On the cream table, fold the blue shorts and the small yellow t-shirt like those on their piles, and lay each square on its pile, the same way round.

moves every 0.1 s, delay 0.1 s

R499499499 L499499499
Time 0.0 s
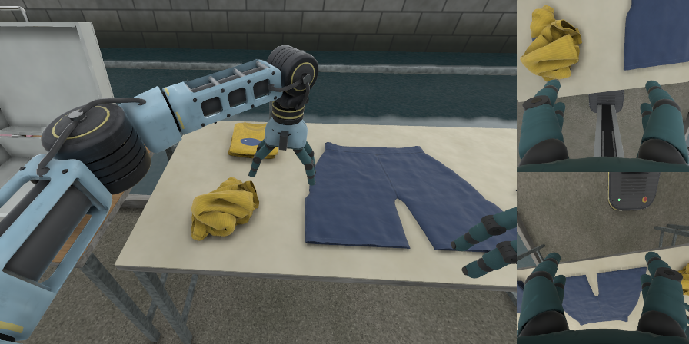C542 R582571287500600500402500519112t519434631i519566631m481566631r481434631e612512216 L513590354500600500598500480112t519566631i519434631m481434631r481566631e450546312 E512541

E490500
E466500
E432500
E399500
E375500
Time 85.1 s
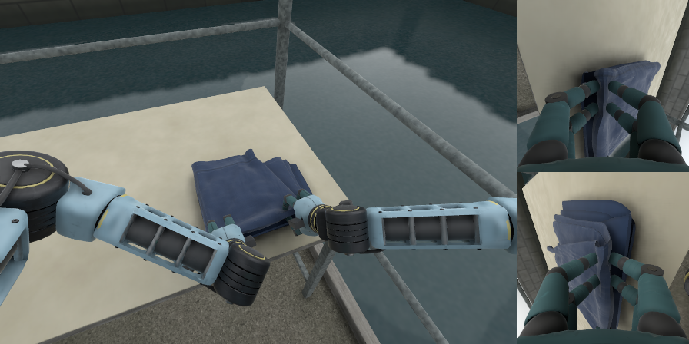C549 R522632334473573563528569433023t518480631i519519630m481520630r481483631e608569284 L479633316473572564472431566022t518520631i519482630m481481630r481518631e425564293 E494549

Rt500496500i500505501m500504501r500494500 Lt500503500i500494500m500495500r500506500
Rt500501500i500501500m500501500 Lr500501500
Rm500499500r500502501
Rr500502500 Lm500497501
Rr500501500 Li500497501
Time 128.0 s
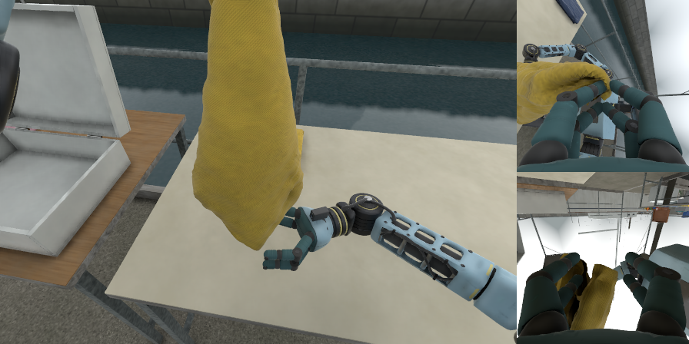C545 R502604308405496470530500405061t519461631i519538631m481539631r481461631e600592264 L490491322573542446509416446000t520515630i519499630m481495631r481504632e430522301 E509545

R495497495t500505500
R495497495t500505500i500495500m500495500r500505500
R495498496t500505500i500495500m500495500r500505500
R496498497t500505500i500495500m500495500r500505500
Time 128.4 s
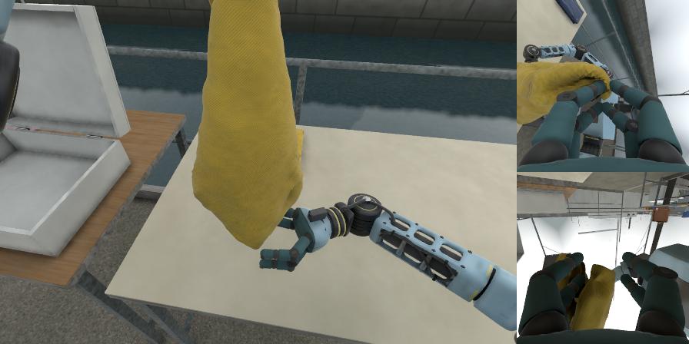C545 R501603307405496470530500405051t519467631i519534631m481534631r481466631e600592264 L490491322573542446509416446000t520515630i519499630m481495631r481504632e430522301 E509545

Rt500505500i500495500m500495500r500505500
R499499498t500505500i500495500m500494500r500505500
Rt500505500i500494500m500494500r500505500
Rt500505500i500494500m500494500r500505500
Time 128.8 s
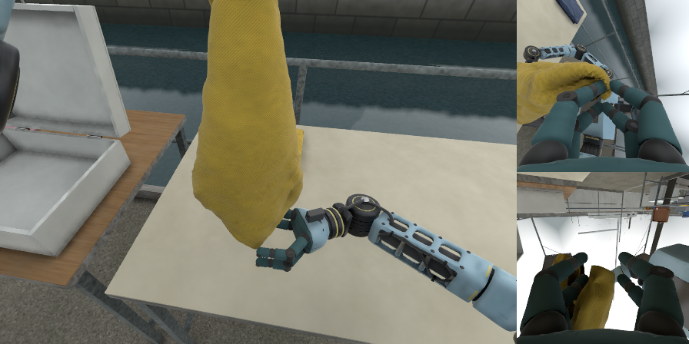C545 R500603307405496470530500405039t519473631i519528631m481529632r481471631e600592264 L490491322573542446509416446000t520515630i519499630m481495631r481504632e430522301 E509545

Rt500505500i500494500m500494500r500506500
Rt500505500i500494500m500494500r500506500
Rt500505500i500494500m500494500r500506500
Rt500505500i500494500m500494500r500506500
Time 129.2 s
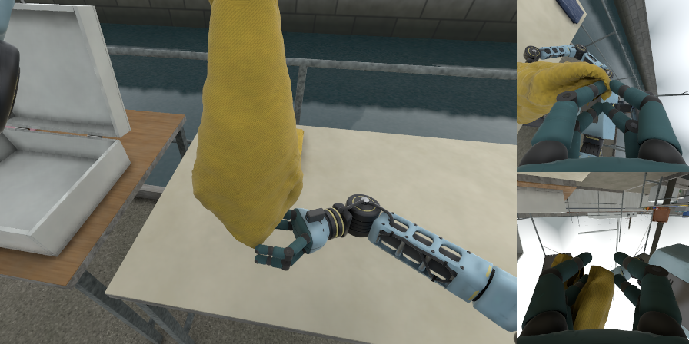C545 R500603307405496470530500405027t519479631i519522631m481522631r481477631e600592264 L490491322573542446509416446000t520515630i519499630m481495631r481504632e430522301 E509545

Rt500505500i500494500m500494500r500506500
Rt500505500i500494500m500494500r500506500
Rt500505500i500494500m500494500r500506500
Rt500505500i500494500m500494500r500506500
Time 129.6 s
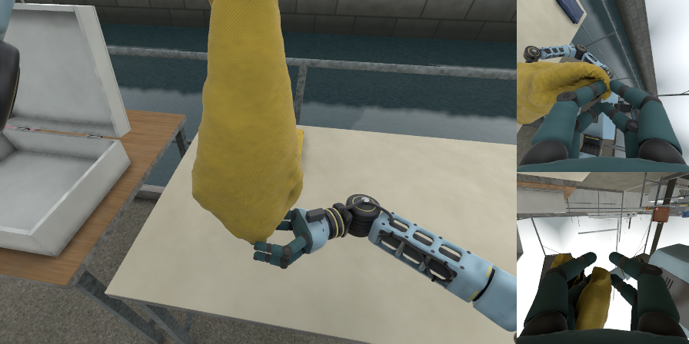C545 R500603307405496470530500405014t519485631i519515631m481515632r481484631e600592264 L490491322573542446509416446000t520515630i519499630m481495631r481504632e430522301 E509545

Rt500505500i500494500m500494500r500506500
Rt500505500i500494500m500494500r500506500
Rt500505500i500494500m500494500r500506500
Rt500505500i500494500m500494500r500506500
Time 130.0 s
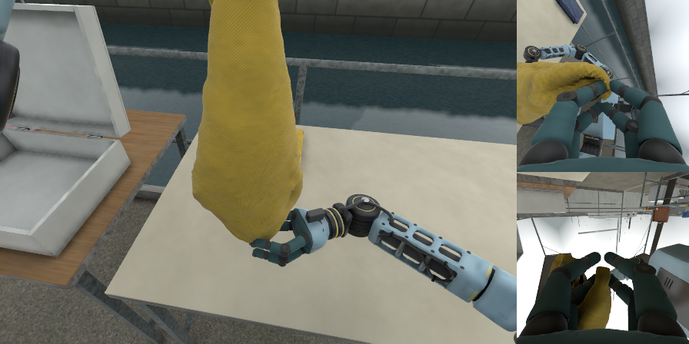C545 R500603307405496470530500405002t519491631i519509631m481509632r481490631e600592264 L490491322573542446509416446000t520515630i519499630m481495631r481504632e430522301 E509545

Rt500505500i500494499m500493499r500507499
Rt500506500i500494499m500492499r500508499
Rt500505499i500495499m500495498r500505498
Rt500508496i500487494m500486493r500514493
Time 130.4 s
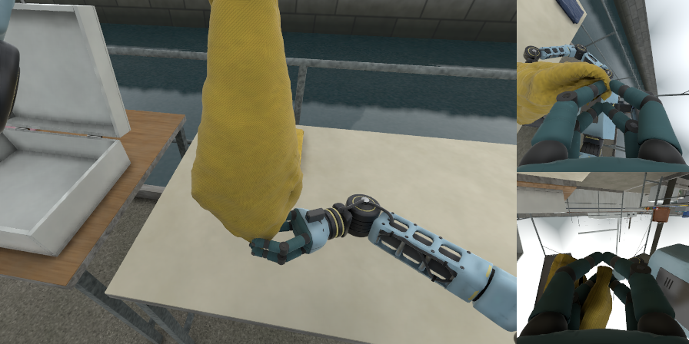C545 R500603307405496470530500405000t519494633i519507633m481508634r481492633e600592264 L490491322573542446509416446000t520515630i519499630m481495631r481504632e430522301 E509545

Rt500516491i500475486m500474485r500526486
Rt500522486i500465476m500464476r500536476
Rt500523485i500464474m500462473r500538474
Ri500464474m500462474
Rt500522486
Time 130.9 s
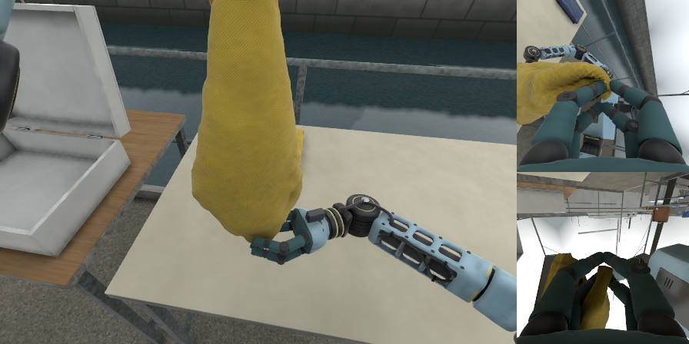C545 R500603307405496470530500405000t519496631i519506633m481507633r481492633e600592264 L490491322573542446509416446000t520515630i519499630m481495631r481504632e430522301 E509545

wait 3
R507495501503502500500 L494505499500498500500
R514489505507504500500 L488511500500495501500
R525480509513508500500 L479519501499490501500
R531473512517510500500e525481487 L473526502499487501500
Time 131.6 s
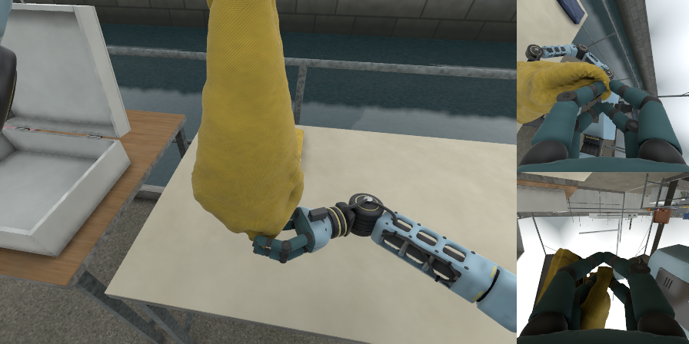C545 R502602308404497472528503404000t519497631i519506633m481507633r481492633e601591264 L488492322574543447511416447000t520515630i519499630m481495631r481504632e427524301 E509545

R535468514519511500500 L470530502499485501500
R535465514519511500500 L470532502500485502500
R534464513520511501500 L473532502500485502500
R532463513520511501500 L476532501500485502500e457523478
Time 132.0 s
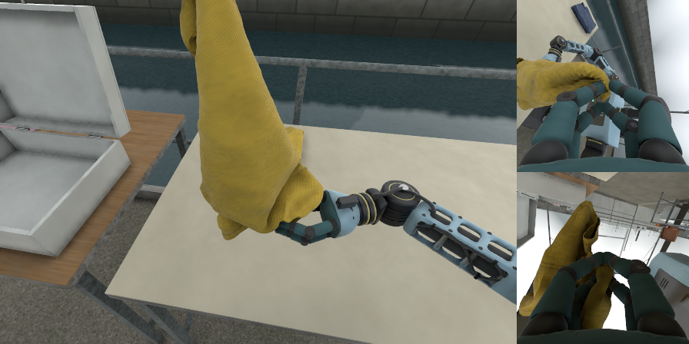C545 R513592313401502483517522404000t519497631i519506633m481507633r481492633e610585258 L479502323581543460520416450000t520515630i519499630m481495631r481504632e411534299 E509545

R529462512520511501500 L481532500500484502500
R526461511520511500500 L484533498499484502500
R524459510519511498500 L488533497499486502500
R523458510518511496500 L490534496500488502500
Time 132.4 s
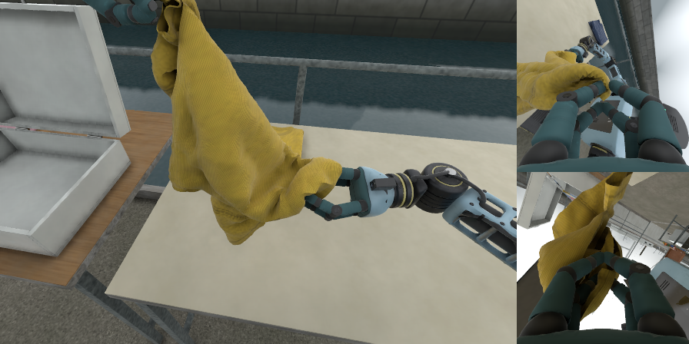C545 R523580318400504497504544411000t519497631i519506633m481507633r481492633e616579253 L472513324586545475531416455000t519515630i519499630m481495631r481504632e396542291 E509545

R522456510518511495500 L492534496500489502500
R521455510517511494500 L493534495501489502500
R519454509517511494500 L494534495500489502500
R518452508517510493500 L494534495500489502500
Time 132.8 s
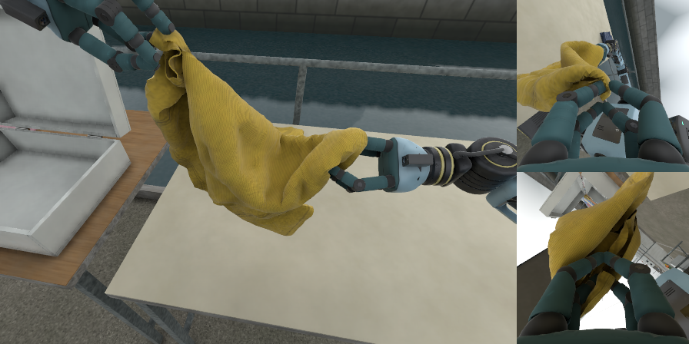C545 R530565322401509512496562422000t519497631i519506633m481507633r481492633e621572249 L469525324588546487538417460000t519515629i519499630m481495631r481504632e387548282 E509545

R517451508518511493500r500537474 L495535495500489502500t499481491
R515450507517511493500 L496535495500489502500
R512450507517511494500 L497536496500490502500
R510450506517511493500 L497536496500490502500
